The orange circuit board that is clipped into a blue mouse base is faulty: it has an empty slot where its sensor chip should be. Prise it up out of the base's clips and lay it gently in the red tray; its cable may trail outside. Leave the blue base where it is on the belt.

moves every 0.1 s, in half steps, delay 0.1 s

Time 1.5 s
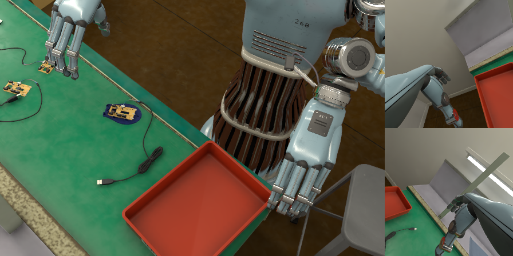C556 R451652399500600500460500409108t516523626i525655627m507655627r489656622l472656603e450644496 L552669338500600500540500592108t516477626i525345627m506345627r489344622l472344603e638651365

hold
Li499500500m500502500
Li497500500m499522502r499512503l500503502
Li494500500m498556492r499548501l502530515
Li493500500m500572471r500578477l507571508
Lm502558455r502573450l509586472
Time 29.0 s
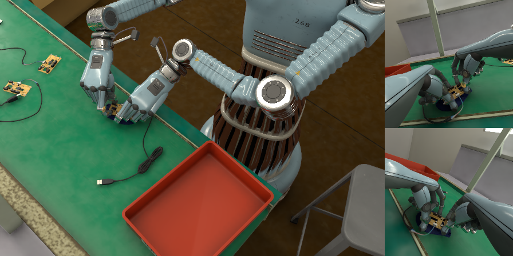C556 R450734425523597491479496402008t518565627i517610628m507568575r490565558l478563551e490706523 L461736422457588521551505586025t516446628i516377628m506431582r491437572l480440563e558687399

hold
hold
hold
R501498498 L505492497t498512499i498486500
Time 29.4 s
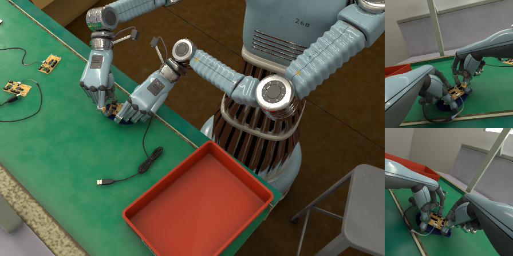C556 R450733425523597491479496402008t518564627i517609628m507568575r490565558l478563551e490706523 L461736422457588521551505586025t516446628i516377628m506431582r491437572l480440563e558687399

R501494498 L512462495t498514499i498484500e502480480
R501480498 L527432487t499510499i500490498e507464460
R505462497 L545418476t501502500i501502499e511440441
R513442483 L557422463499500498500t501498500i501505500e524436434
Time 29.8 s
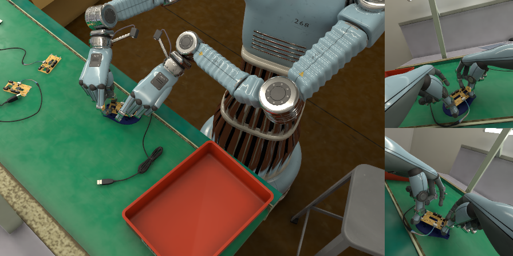C556 R450730424523597491479496402000t518568627i518601626m507568574r490565558l478563551e489705523 L466726420458588521551503586043t515457627i515362627m506432582r491437572l480440563e559683394

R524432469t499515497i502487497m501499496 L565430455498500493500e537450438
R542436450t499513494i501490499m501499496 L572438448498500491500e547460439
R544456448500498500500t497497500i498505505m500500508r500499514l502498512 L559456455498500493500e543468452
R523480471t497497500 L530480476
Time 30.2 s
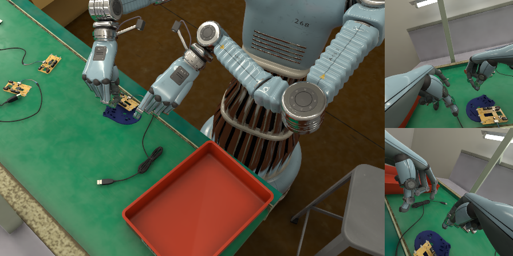C556 R456717416523597491479496402000t519579626i519589624m506566573r490564559l478563552e483702520 L480711410462590520550502586039t516454628i516367628m506431582r491437572l480440563e567671380

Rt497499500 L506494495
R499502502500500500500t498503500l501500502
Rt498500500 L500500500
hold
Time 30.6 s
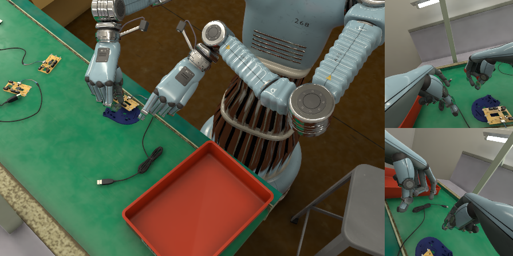C556 R458716414523597491480496402000t518576627i518595628m506568578r490564572l479561563e481702518 L482710409463591520551502586039t516454628i516367628m506431582r491437572l480440563e570669377

Ri501498500 L500500500
R500500500t498503500 L499500502
R500500506500502500500t498500500i499512499m500501503
R497502524498510499500t498489501i498522500
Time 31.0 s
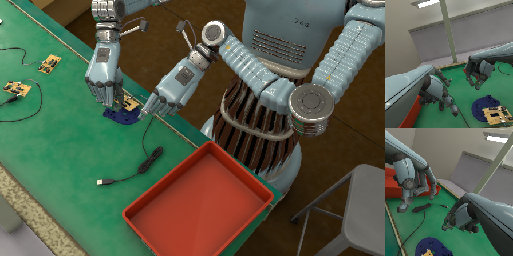C556 R458716414523597491480496402000t518575628i519595628m506569578r490564572l479560563e481702518 L482710409463591520551502586038t516454628i516367628m506431582r491437572l480440563e570669377

R494504540494518500500t498488500m500500502
R494508548492524500500t499491500i499510500
R494514550492528498500t500494499m500500501
R492518550492528498500t500495500
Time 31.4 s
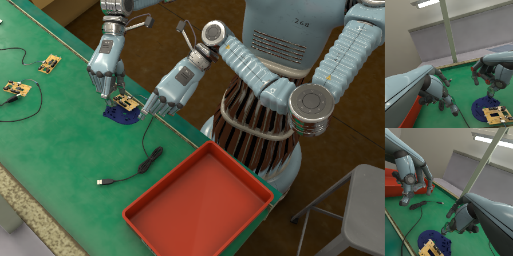C556 R457717423521596483465492407012t516564628i517616628m506570581r490563572l479560563e490704525 L482710409463591520551502586038t516454628i516367628m506431582r491437572l480440563e570669377

R492520548492528500500t499496499m501499501
R495524544492528500500t500502498
R496528543492528500500
R495532538494526498500
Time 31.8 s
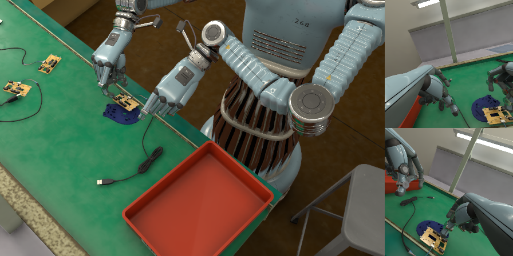C556 R455722433518595473446486417018t517559628i517616628m507570582r490563572l479560563e508708532 L482710409463591520551502586038t516454628i516367628m506431582r491437572l480440563e570669377

R497532532494522498500m500499500
R500528521496516499500
R501522511498512499500
R501512502t499500500
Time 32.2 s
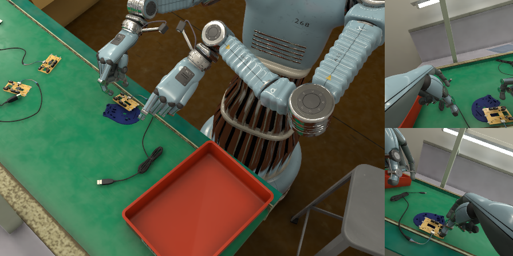C556 R454728438514593467433484427015t517561627i517616628m507570582r490563572l479560563e522710533 L482710409463591520551502586038t516454628i516367628m506431582r491437572l480440563e570669377

hold
hold
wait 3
R499498502
hold
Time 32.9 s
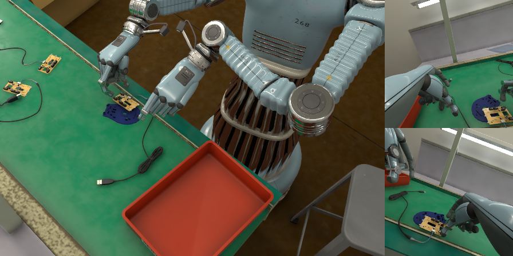C556 R454729438513593466432484428016t517561627i517616628m507570582r490563572l479560563e525711532 L482710409463591520551502586038t516454628i516367628m506431582r491437572l480440563e570669377

hold
R501508498497500503500
R501514498
R501516498
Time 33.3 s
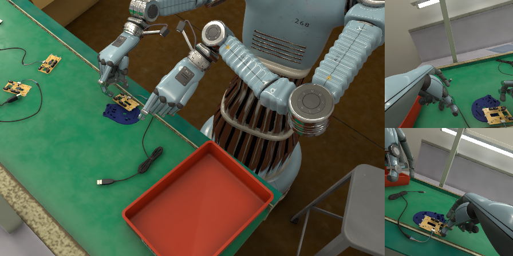C556 R454730438512593465433482428016t517561627i517616628m507570582r490563572l479560563e525711532 L482710409463591520551502586038t516454628i516367628m506431582r491437572l480440563e570669377

R499516498499500502500
R499514496e509508490
R499510496
R499508498
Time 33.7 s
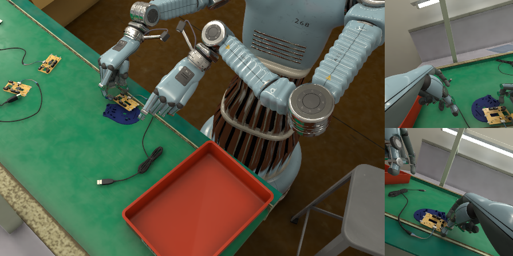C556 R453734438511593465433481428016t517561627i517616628m507570582r490563572l479560563e527712531 L482710409463591520551502586038t516454628i516367628m506431582r491437572l480440563e570669377

R499506498
hold
hold
R500502500t499505499i499495499
hold
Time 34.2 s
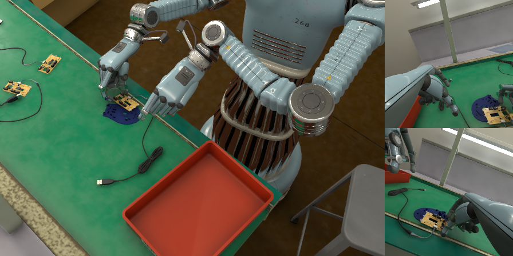C556 R453734437511593465433481428016t517560627i517616628m507570582r490563572l479560563e527713530 L482710409463591520551502586038t516454628i516367628m506431582r491437572l480440563e570669377

R500504500t499505499i500495500
Rt499505499i500495500
Rt499501500i501498500
Rt499502500i501496500m500499498r500500498l501500498
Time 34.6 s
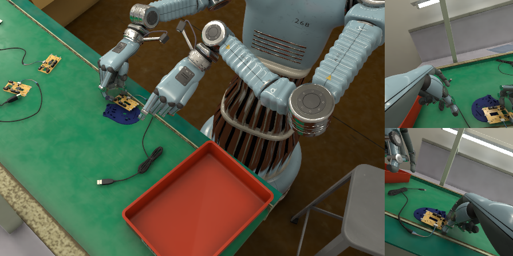C556 R453735437511593465433481428009t517565627i516612627m507570581r490563572l479560563e527713530 L482710409463591520551502586038t516454628i516367628m506431582r491437572l480440563e570669377

Rm500499496r500500496l501500496
Rt499504499i500495499
R501504498i500496499m501499496r500500496l501500496
Ri500496499m501499496r500500496l501500497
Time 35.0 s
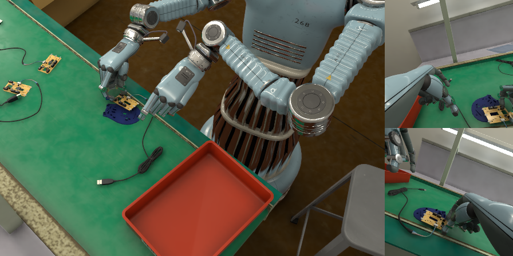C556 R453735437511593465433481428008t517566627i516610627m506569580r491563568l480561560e527713530 L482710409463591520551502586038t516454628i516367628m506431582r491437572l480440563e570669377

Rt500504500i501495500m501499496r500500496l501500497
Ri501494499r500500496l500500497
Ri501495500m500499497r500500498
R501502498501500498500t499501500i500498500m500500499r500500501l500500501
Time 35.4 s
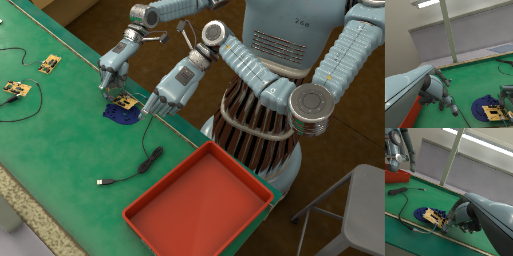C556 R453735437511593465433481428006t518567627i516610627m507569579r491563564l479561556e527713530 L482710409463591520551502586038t516454628i516367628m506431582r491437572l480440563e570669377

R497502495501498498500t500498500i500501500m500501500r500500502
R498502493503496497500t500496500i500503499
R497500495506496495500t499496500i500504499
R499502498508494494500
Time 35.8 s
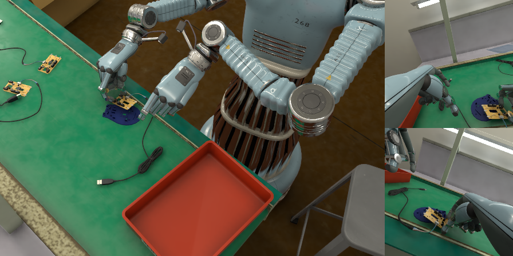C556 R453735436513593466434483427008t518565627i516611627m507569580r491563565l479561557e524713530 L482710409463591520551502586038t516454628i516367628m506431582r491437572l480440563e570669377

R499502498508492494500t499497500i500502500
R499502498508492494500
R501502498506494495500
R500502500503496497500t499497500
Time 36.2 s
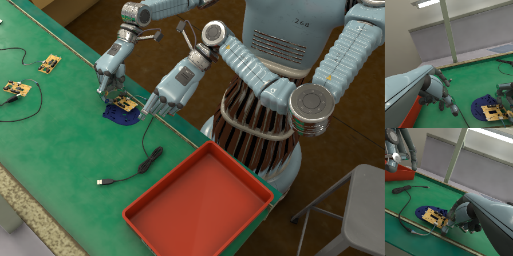C556 R452735436519594473437491423012t518564627i516614627m507569580r491563565l479561557e517711530 L482710409463591520551502586038t516454628i516367628m506431582r491437572l480440563e570669377

hold
hold
Rt498497500
hold
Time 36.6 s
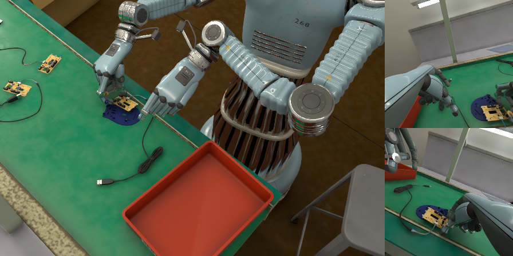C556 R452736436521594475438493422013t518563627i516615627m507569580r491563565l479561557e516711530 L482710409463591520551502586038t516454628i516367628m506431582r491437572l480440563e570669377

R502502501499500502500
R502502499497500503500
hold
R500504500t498498500
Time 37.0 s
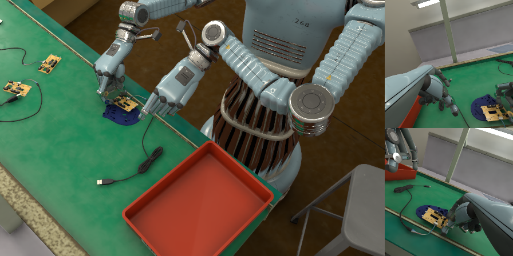C556 R452735436520594474438491422013t517562627i516615627m506569580r491563565l479561557e516711531 L482710409463591520551502586038t516454628i516367628m506431582r491437572l480440563e570669377

hold
hold
Rt498504499i500495500m501500501r499500507l501500506
Rt499505499
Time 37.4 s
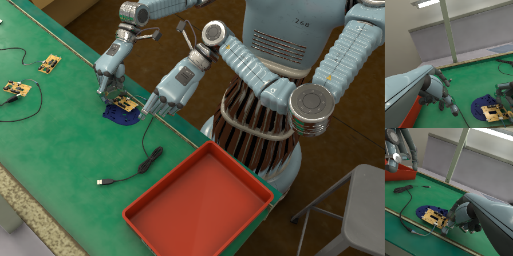C556 R452735436520594473438491422013t517562627i516615627m506569580r491563565l479561557e516711531 L482710409463591520551502586038t516454628i516367628m506431582r491437572l480440563e570669377

Ri500495500
Rt499501500i501498500r500501501
Rt499503500i501494500m500499497r500500497l501500497
Rm500499496r500500496
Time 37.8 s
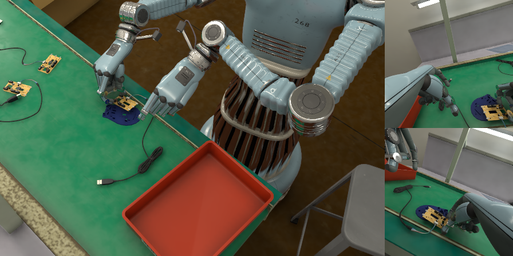C556 R452736436520594473438491422009t518565627i516612627m507569581r490563571l479561563e516711531 L482710409463591520551502586038t516454628i516367628m506431582r491437572l480440563e570669377

Rt499505499i501492499r500500496l501500496
Rt499506499i501492499m500499496r500500496l501500497
R502500499t499507499i501491499m500499496r500500496l501500497
Rt499507499i501490499m500499496r500500496l501500497
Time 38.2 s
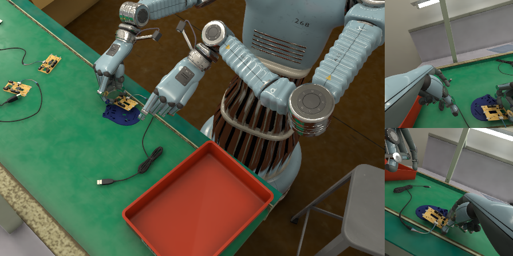C556 R452736436520594473438491422008t517565627i516612627m507569579r491563566l480561558e516711531 L482710409463591520551502586038t516454628i516367628m506431582r491437572l480440563e570669377

Rt499508499m501499496r500500496l500500497
Rm501499496r499500496l500500497
Ri502489498l500500497
Rr499501497l500501497
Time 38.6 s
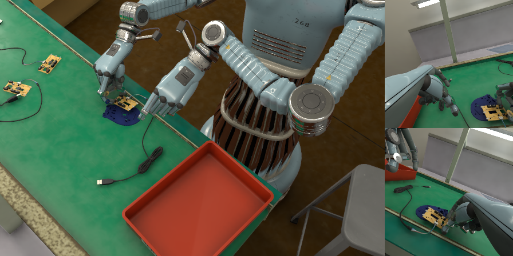C556 R452736436520594473438491422008t517566627i516612627m507568578r491562561l479561554e517711531 L482710409463591520551502586038t516454628i516367628m506431582r491437572l480440563e570669377

hold
R500500500l500501498
Rr500502498
R500498500t500506499i501490498
R500496500t499504500i500493499
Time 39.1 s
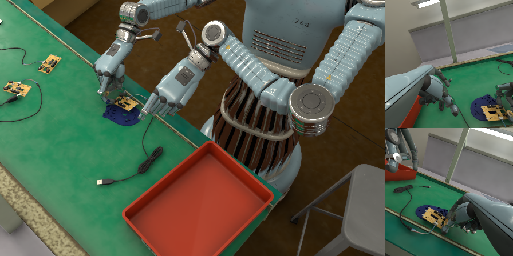C556 R452736436520594473438491422008t517566627i517612627m507568578r490564558l478563551e516711531 L482710409463591520551502586038t516454628i516367628m506431582r491437572l480440563e570669377

R500492500t499503500i500495499
R502484501l501500500
R502480501m501499496r499500501
R500480500
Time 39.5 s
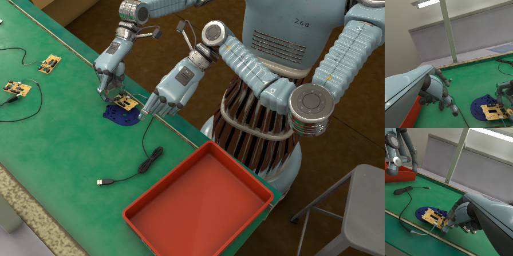C556 R453733436520594473438491422008t518565627i516612627m507567578r490564558l478563551e516711531 L482710409463591520551502586038t516454628i516367628m506431582r491437572l480440563e570669377

R500484500
hold
hold
hold
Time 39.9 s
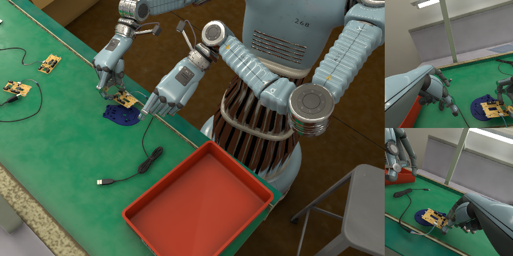C556 R453731436520594473438491422008t518565627i516612627m507567578r490564558l478563551e515710531 L482710409463591520551502586038t516454628i516367628m506431582r491437572l480440563e570669377

R501482488 L514484481
R504464474500498500500 L528468462499500498500
R515454450501492502500 L542456448497502495500
R527452431503486503500 L549450441496502493500e556454458
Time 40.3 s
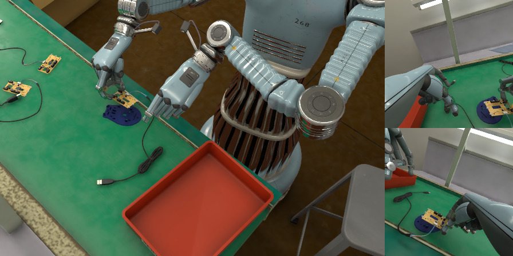C556 R453726432520594474439491421008t518565627i516611627m507567578r490564558l478563551e512710530 L486705403464591519551502586038t516454628i516367628m506431582r491437572l480440563e573667374

R539456418505484504500i501494499l501500500e435514443 L556448437497500491500e562448460
R549464412505482504500t499505499i501493499r500501500e437516431 L560448436497500491500e568450462
R556468410505480504500t499506499i501492499e439512426 L562452437497500491500e574452468
R560472409505478504500t499507499i501491499r500501499e440508420 L564452438495500490500e579452473
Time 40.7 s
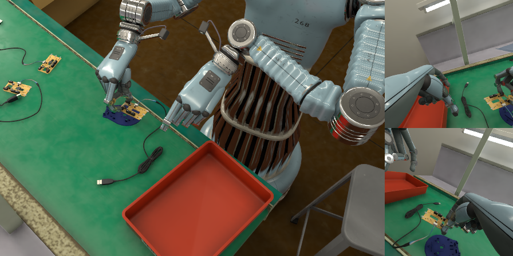C556 R463717414520596480451493413008t518565627i516611627m507567578r490564558l478563551e498713518 L499694389470594517551501586038t516454628i516367628m506431582r491437572l480440563e587657365

R564478410505478504500t499508499i502490498 L568452441495502490500e583454481
R563482412505478504500t499509499i502489498 L569456441495502490500e590456485
R565486413505478504500 L571456442495500490500e588458492
R567488413505478504500l500500499 L573458444497500491500e592460500
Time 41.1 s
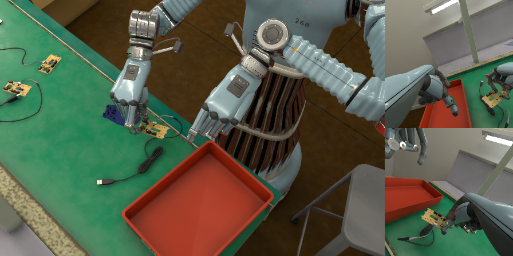C556 R477713394520597488466496406007t518566627i517611627m507567578r490565558l478563551e486714499 L515684376477596513552501585038t516454628i516367628m506431582r491437572l480440563e606647361

R569490414505478504500 L572460446496500493500e596458507
R569494414503480503500 L569464449496500493500e592466513
R571500415503482503500 L562470458498500493500e583474516
R570506416503484503500 L552474463497500495500
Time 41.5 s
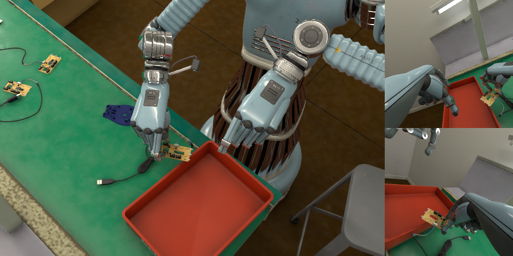C556 R492711375519598496481499402007t518566627i517611627m507567578r490565557l478563551e481713476 L531676364482598510552500585038t516454628i516367628m506431582r491437572l480440563e627638362

R570512418501486502500 L542480471497500495500
R571522421500490500500 L531486480
R565540429 L515492490
R555556441498500499500 L505498497
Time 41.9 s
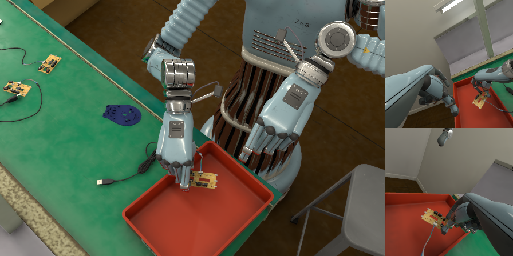C556 R508715358517599500490501400007t518566627i517611627m507567578r490565557l478563551e485712457 L539672359485598509553500585038t516454628i516367628m506431582r491437572l480440563e639635366

R536566463
R518570482
R508560494
R502546499
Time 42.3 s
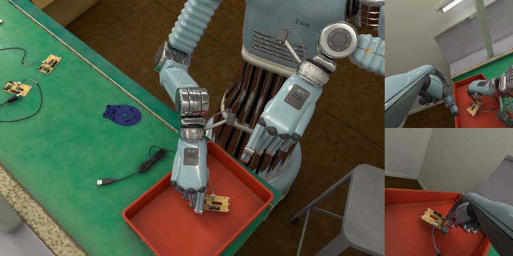C556 R514730351517599500490501400007t518566627i517611627m507567578r490565557l478563551e493715454 L539672359485598509553500585038t516454628i516367628m506431582r491437572l480440563e640634367

R499530502t499506499i501491499l501500500
R499516502t498504499i500494499
R499506502t499503499i500495499
Rm500499496
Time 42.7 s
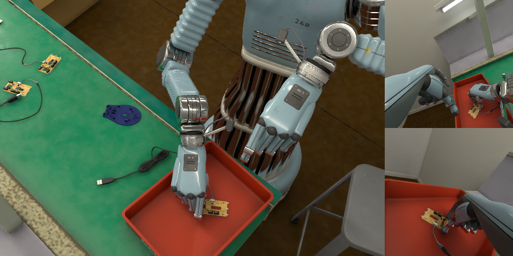C556 R515735350517598499490500400008t518565627i516611627m507567578r490565557l478563551e495717457 L539672359485598509553500585038t516454628i516367628m506431582r491437572l480440563e640634367

Rr500500501l501500501
hold
hold
hold
